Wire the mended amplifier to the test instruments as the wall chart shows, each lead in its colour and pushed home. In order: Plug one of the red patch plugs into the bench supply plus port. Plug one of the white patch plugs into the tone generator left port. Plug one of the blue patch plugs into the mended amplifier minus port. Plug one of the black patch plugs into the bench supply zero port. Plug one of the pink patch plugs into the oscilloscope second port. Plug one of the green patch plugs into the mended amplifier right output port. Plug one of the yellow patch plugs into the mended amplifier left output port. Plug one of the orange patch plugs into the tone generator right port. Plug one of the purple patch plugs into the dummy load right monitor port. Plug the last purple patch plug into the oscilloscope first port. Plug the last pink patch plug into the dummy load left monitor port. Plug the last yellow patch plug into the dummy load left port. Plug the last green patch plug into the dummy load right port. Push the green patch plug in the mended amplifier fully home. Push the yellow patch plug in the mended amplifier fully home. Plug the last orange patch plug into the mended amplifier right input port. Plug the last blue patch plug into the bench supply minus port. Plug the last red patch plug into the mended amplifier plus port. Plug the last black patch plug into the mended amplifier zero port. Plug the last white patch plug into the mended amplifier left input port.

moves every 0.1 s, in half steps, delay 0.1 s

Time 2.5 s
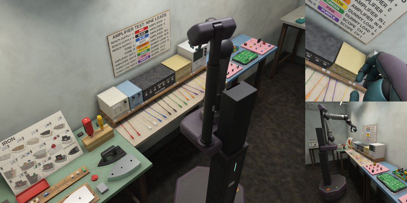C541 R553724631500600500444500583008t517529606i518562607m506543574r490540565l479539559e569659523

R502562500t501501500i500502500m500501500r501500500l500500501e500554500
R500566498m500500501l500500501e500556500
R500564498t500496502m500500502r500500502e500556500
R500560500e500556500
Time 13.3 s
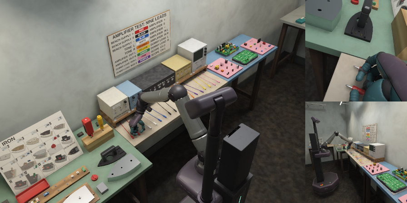C541 R459824549522594474416504445008t518531607i518564608m507543574r490540566l478539560e520726527

R495522509
hold
R502510500
hold
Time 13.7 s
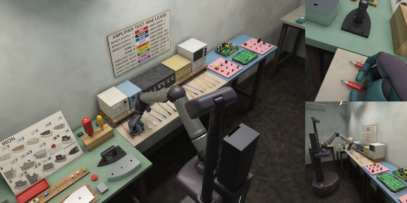C541 R457827550522594474416504445008t518531607i518564608m507543574r490540566l478539560e518730529

hold
hold
Rt500505500i501495500
hold
Ri501495500
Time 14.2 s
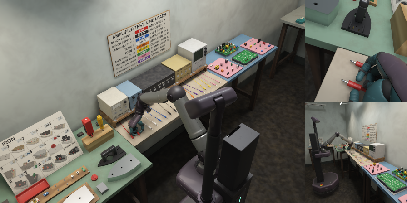C541 R458827550522594474416504445004t518533607i518561608m507543574r490540566l478539560e518730529

Ri500495500
Ri500495500
Rt500498499i500499499
Rt500501498i500498498m500500499r500500499l501500498
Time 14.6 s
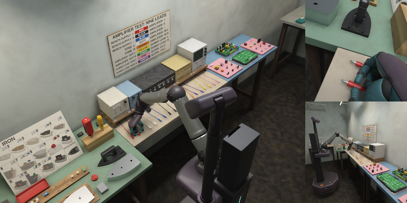C541 R457827550522594474416504445000t518535607i518556609m507543574r490540566l478539560e518730529

Rt501504497i501496497m500500497r500500497
Rl501500497
Rt500506498i501494498m500500497r500500497
Rm500500497r500500497l501500497
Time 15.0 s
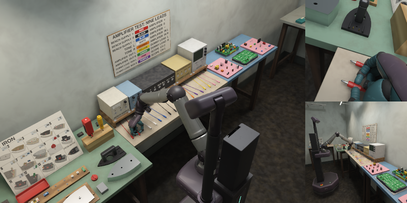C541 R458827550522594474416504445000t518535605i519556607m507543571r490540564l479539558e518730529

Rm500500497r500500497
Ri501494497m500500497r500500497l500500498
Rm500500497r500500497l500500498
Rm500500497l500500498
